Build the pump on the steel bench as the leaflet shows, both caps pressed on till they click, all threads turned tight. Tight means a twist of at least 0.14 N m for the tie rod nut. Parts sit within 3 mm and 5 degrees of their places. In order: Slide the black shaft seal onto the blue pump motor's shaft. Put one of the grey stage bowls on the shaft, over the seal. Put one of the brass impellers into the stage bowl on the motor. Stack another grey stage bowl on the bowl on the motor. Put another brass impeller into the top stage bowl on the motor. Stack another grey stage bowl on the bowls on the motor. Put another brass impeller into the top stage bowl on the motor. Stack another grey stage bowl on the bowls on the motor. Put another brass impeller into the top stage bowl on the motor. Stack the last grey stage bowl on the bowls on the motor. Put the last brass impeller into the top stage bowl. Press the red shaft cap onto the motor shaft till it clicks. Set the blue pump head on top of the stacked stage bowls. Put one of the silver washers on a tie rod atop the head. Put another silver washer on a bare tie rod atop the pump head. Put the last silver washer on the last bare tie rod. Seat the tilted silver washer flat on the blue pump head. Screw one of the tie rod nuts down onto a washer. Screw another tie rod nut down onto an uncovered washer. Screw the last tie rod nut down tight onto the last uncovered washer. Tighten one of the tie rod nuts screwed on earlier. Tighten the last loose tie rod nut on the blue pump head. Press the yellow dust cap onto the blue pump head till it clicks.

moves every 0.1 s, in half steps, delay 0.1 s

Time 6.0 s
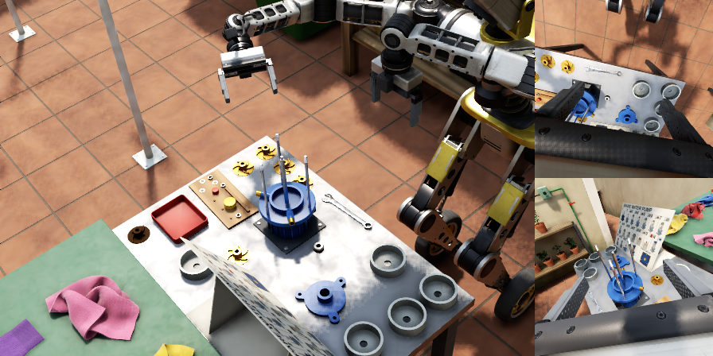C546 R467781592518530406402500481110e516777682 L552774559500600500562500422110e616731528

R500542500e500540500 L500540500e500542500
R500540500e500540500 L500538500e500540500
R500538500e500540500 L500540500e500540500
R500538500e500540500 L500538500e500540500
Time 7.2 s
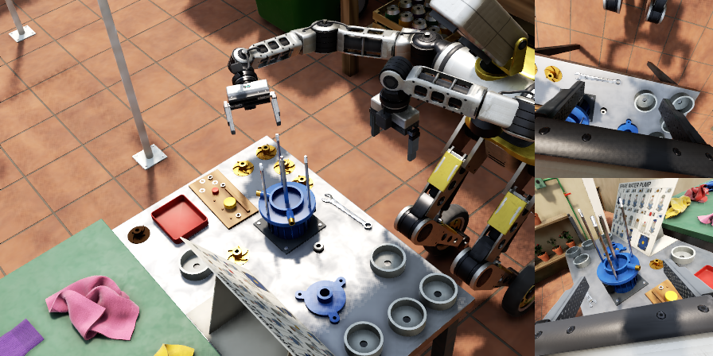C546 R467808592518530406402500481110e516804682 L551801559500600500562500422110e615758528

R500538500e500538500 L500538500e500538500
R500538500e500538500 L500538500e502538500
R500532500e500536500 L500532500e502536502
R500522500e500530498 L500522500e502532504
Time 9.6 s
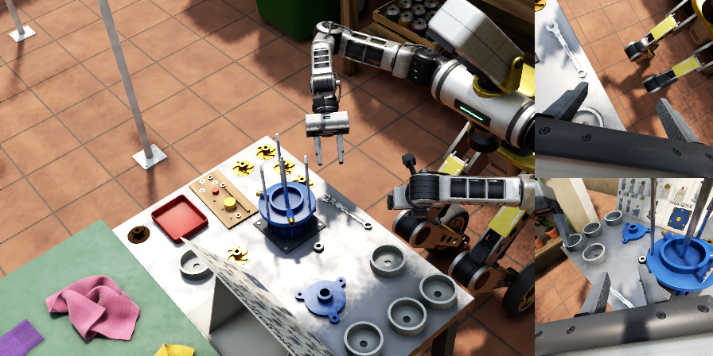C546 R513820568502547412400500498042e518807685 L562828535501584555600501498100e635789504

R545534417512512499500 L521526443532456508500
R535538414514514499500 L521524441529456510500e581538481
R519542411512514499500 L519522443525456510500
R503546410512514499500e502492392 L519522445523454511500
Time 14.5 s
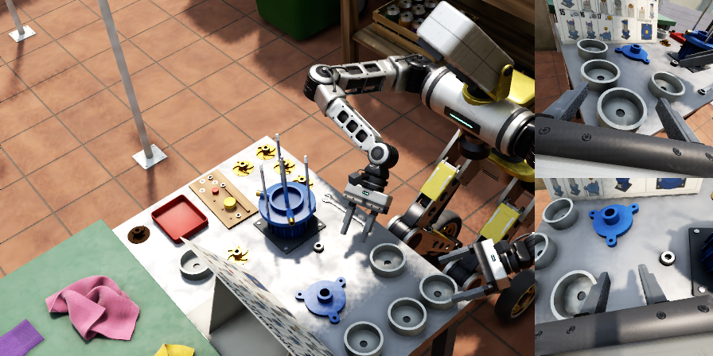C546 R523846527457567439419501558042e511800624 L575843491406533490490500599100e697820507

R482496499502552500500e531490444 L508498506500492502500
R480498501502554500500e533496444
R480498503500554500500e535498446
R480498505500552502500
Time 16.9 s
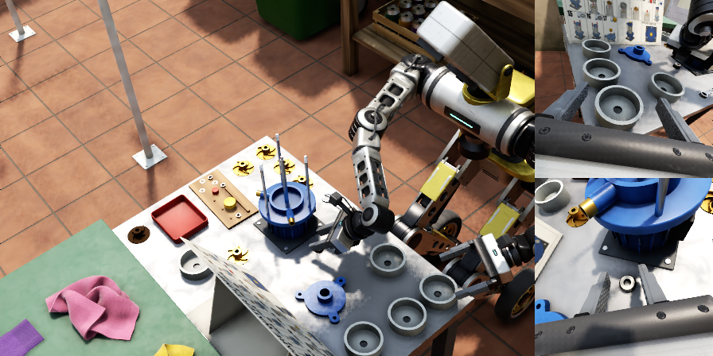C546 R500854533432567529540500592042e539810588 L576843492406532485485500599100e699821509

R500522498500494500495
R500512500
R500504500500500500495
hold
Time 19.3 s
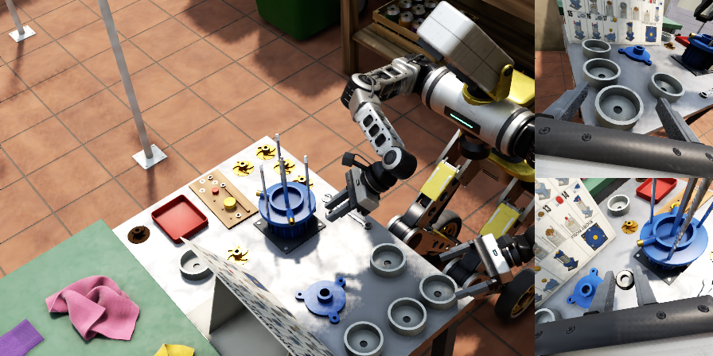C546 R510816525426567494491500600027e535789597 L576843492406532485485500599100e699821509

R491396517500468500500
R480398527500472500500
R474404533500474500500
R464420540500474500500
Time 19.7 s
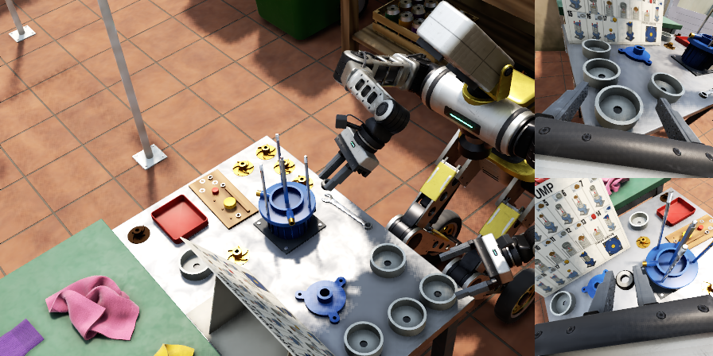C546 R508796528429567478470500595027e532778608 L576843492406532485485500599100e699821509

R451436547500472500500
R439462556500472500500
R430486560500474500500
R430508560500478500500
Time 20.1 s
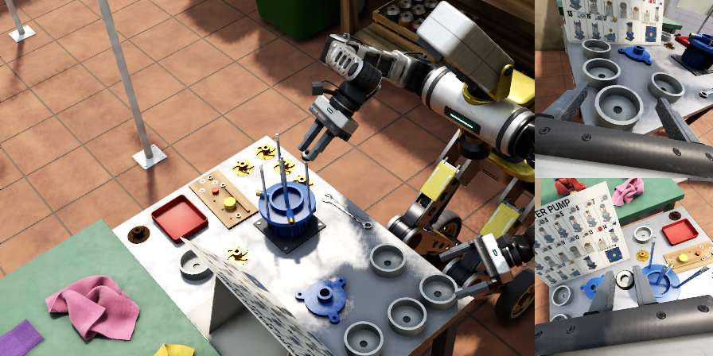C546 R496782540436567462449500586027e524775623 L576843492406532485485500599100e699821509

R435520554500482500500
R452520539500486500500
R469516524500492498500
R485508511500496500500
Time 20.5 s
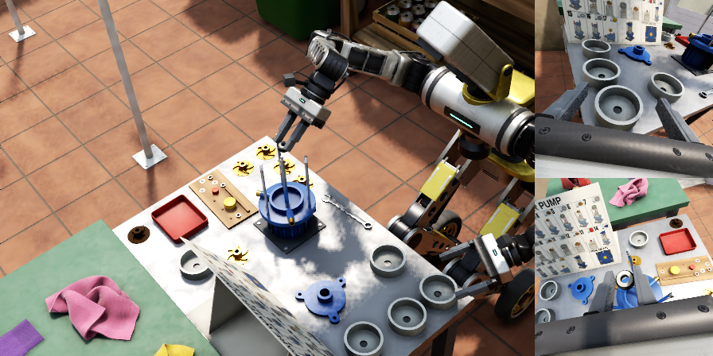C546 R484785550442567454438500578027e514782639 L576843492406532485485500599100e699821509

hold
hold
hold
R500516504
R498530506
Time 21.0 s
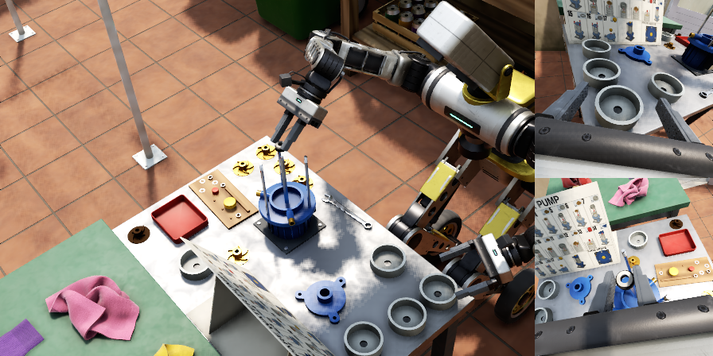C546 R483786551442567453437500578027e513783641 L576843492406532485485500599100e699821509

R498534504
R500528502
R500524502
R500520500
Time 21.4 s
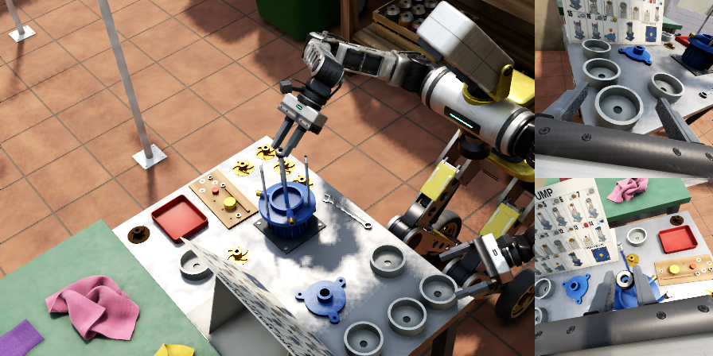C546 R482792552442566453437500578027e511786643 L576843492406532485485500599100e699821509

R500518500
R500516500
hold
hold
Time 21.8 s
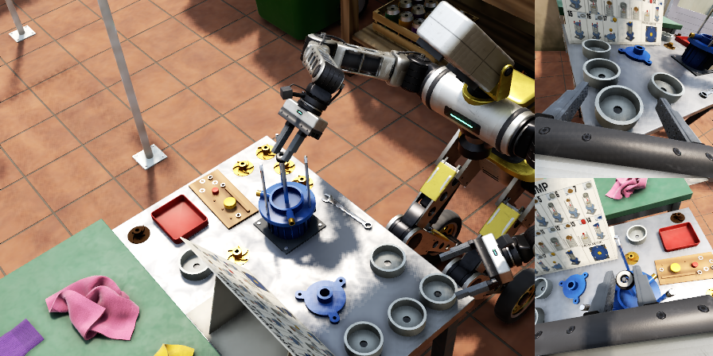C546 R482795552442566453437500578027e511788644 L576843492406532485485500599100e699821509

R500504498
R500500498
R500502498
R500504498
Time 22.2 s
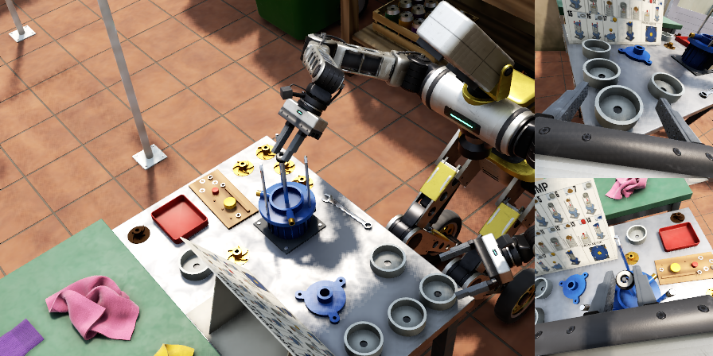C546 R482796552442567453437500578027e511788644 L576843492406532485485500599100e699821509

R500504500
R500504500
hold
hold
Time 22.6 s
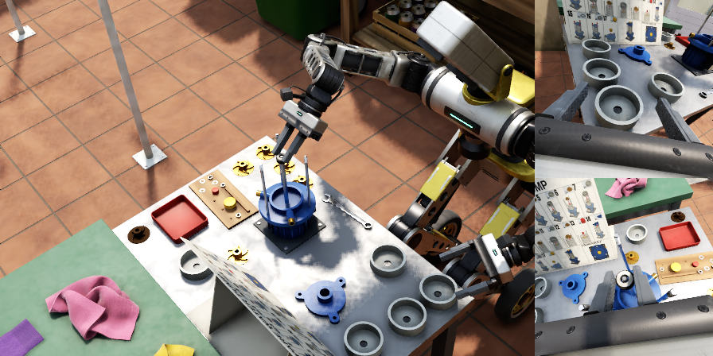C546 R482797552442567453437500578027e511788644 L576843492406532485485500599100e699821509

hold
R500512500 L492514500
R500528500 L482528497
R500548500 L478538495
R502560500 L478538497500502500500
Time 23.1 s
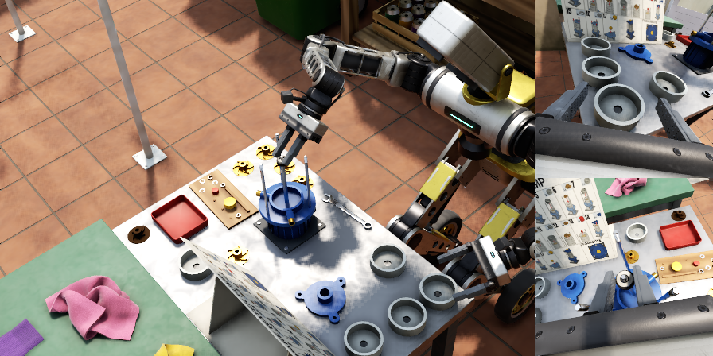C546 R482799552442567453437500578027e510789644 L575846492406532485485500599100e697821508

R500568500 L484532499
R500568500e491522512 L490524499500500500495
R500566500 L496512498
R500566502 L498504498500500500495
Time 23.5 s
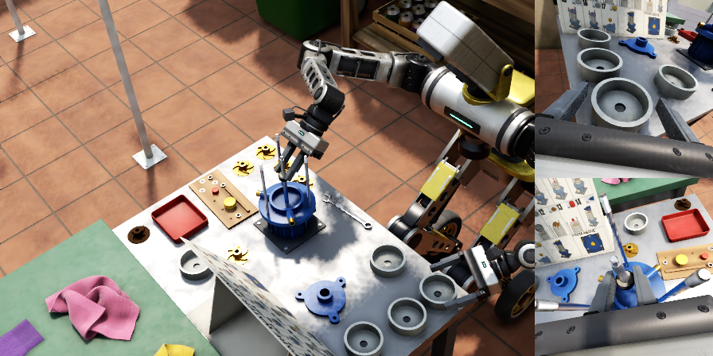C546 R482813552442567453437500578027e508795647 L571853491406532486485500599095e693820504

R500568502
R500564500 L500500502500500500495
R500552500
R500536500 L500498500500500500495
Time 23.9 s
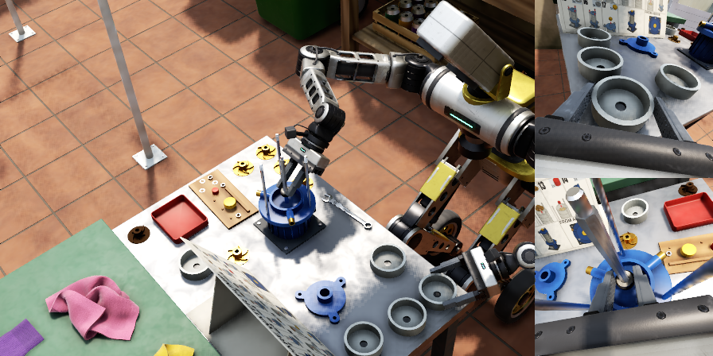C546 R482828552442566453437500578027e506801648 L571854491406532486485500599086e692819504

R500522500 L500484498
R500516500500500500510 L500464498500500500495
R500508500500500500508 L500436502
R500502500 L498412504
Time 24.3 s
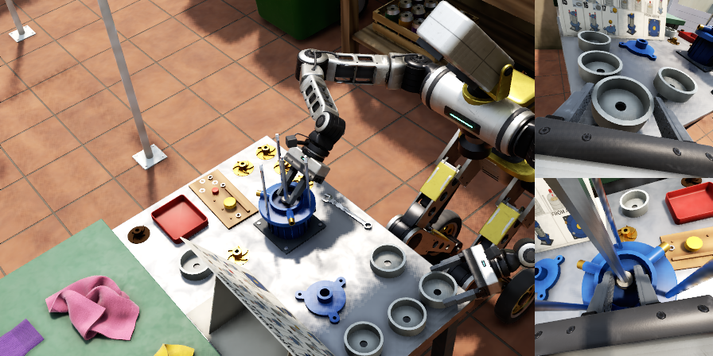C546 R482834552442566453437500578037e505804649 L571850491406532486485500599086e693819504

R500498500 L494398508500502500504
R502496502 L487396513500504500500
R508484506 L481394519500504500500
R517472513 L477394521500506500500
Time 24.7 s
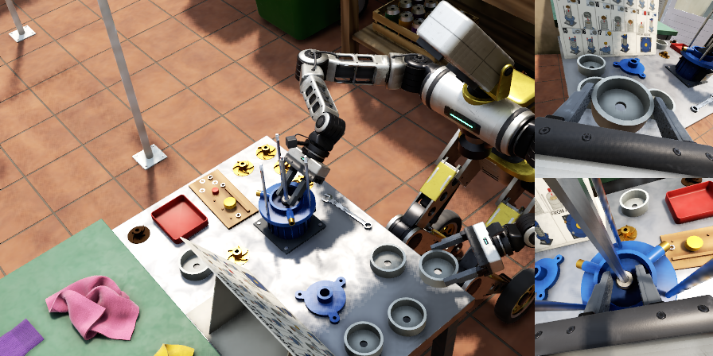C546 R482834552442567453437500578035e505804649 L569829493406533487487500599085e692818504

R529464524 L475394523500506502500
R542464535e506474526 L473396524500506502500
R559466550 L466400528500508500500
R569468560500498498505 L460404534500510500500
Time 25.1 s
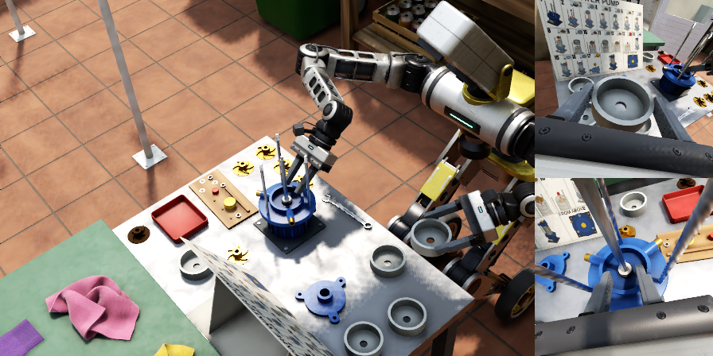C546 R489827557442566453437500578035e506800653 L564806498406533492491500600085e684811499

R554472563500494498500 L452410539500512502500
R532476566500488500500 L445416545500512502500
R504482570500478500500 L437426550500514500500
R478488575500470500500 L431434554500518500500
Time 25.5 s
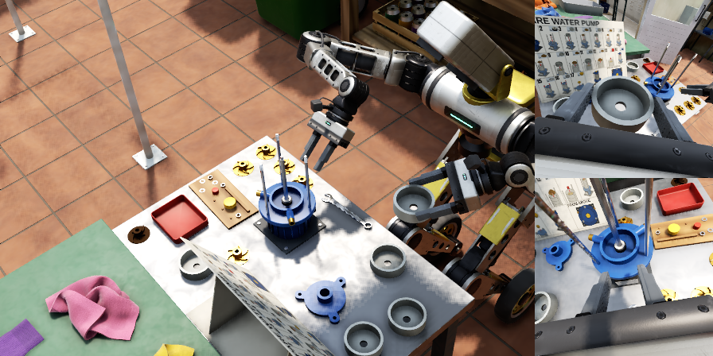C546 R500820570444566450434500575040e508798665 L554787506405533500500500600085e669801494

R455500580500466500500 L424444558500520502500
R443512581500466502500 L420452559500520502500
R437522580498470502500 L416464561500520502500
R435534576498476502500 L412474561500520502500
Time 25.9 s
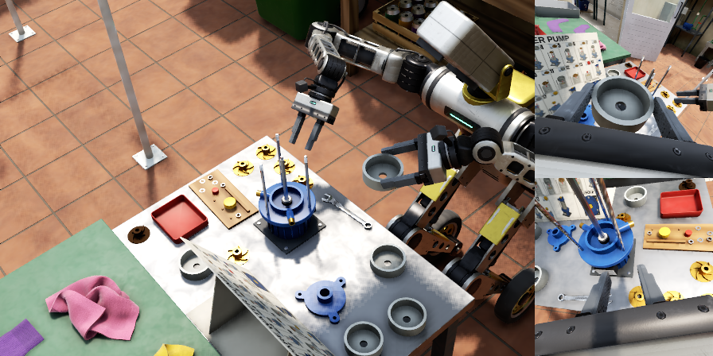C546 R492820587457566438418500557040e516808689 L538774519407533513514500599085e650791494

R438544574498480502500 L410490559500518500500
R442552575500482502500 L408502559500518500500
R448560573500484502500 L409516557500516502500
R452566569500486500500 L411528551500514502500
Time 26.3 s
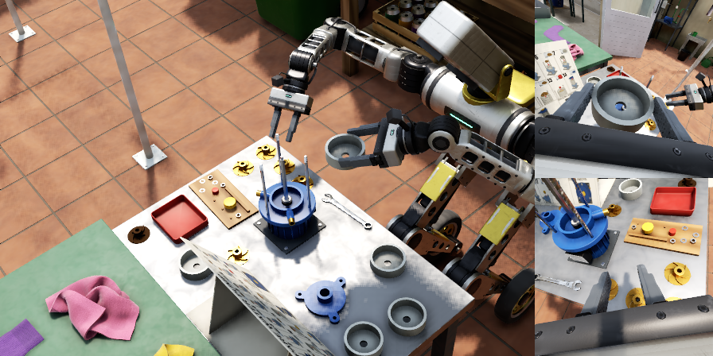C546 R479829604467565431410500543040e527815704 L518771532410533527529500596085e628787499

R456566566500488500500 L419536545500512502500
R460562560500490502500 L428540538500510500500
R471546546500492502500 L446532527500508500500
R482530531 L467522518
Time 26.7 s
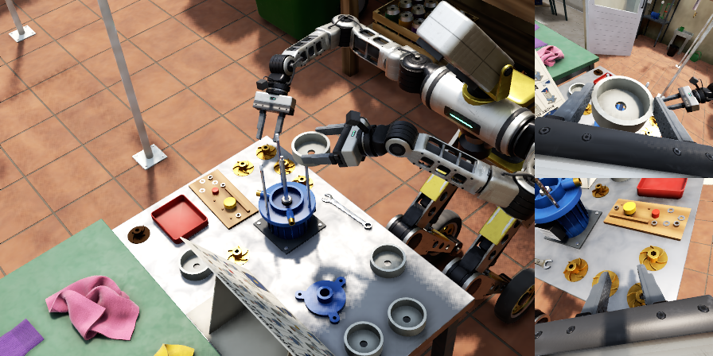C546 R469843619474564428406500534040e533817710 L500778542413533536538500593085e611791505

R491514514 L486510507500502502500
hold
R500500500
hold
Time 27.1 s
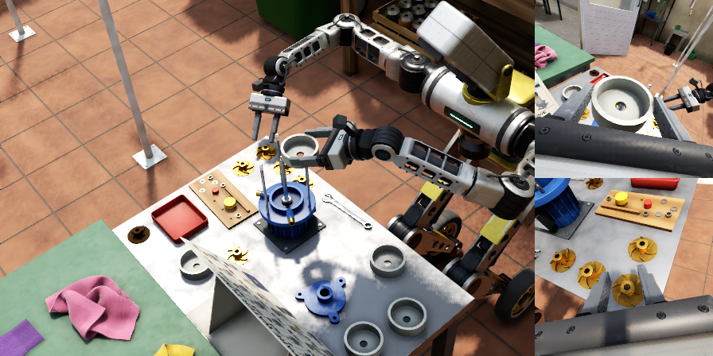C546 R467847623475564427406500533040e534818710 L495782544413532538540501592085e607793507

L498500502
L487500509
L473500518
L460502530
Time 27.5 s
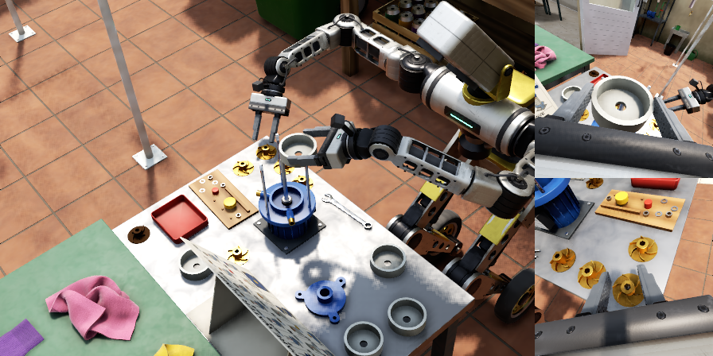C546 R467847623475564428406500533040e534818710 L493781546413532538540501592085e606792508

L454504533
L460508528
L473514518
L487522509
